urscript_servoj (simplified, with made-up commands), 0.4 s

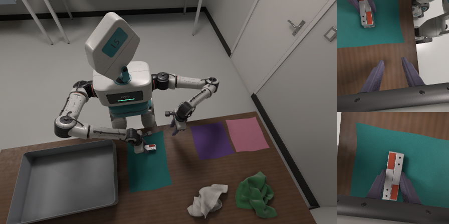R joints 111 8 -113 101 110 -53 -5, 388 76 818, 0 26 -97, 100 -3 -1, 36. L joints 96 77 -79 130 108 -94 -34, 323 265 898, 0 -17 -99, -100 0 0, 49. Torso joints 248. Base. Camera 748 82 1888, -49 16 -86, 20 98 6
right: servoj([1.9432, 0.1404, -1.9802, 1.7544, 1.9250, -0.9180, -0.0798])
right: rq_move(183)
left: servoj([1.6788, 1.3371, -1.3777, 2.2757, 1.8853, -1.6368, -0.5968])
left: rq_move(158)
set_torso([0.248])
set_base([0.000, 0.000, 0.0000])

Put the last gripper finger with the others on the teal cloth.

right: servoj([1.9355, 0.1425, -1.9710, 1.7251, 1.9363, -0.9366, -0.1088])
right: rq_move(202)
set_base([0.000, 0.000, -0.0002])
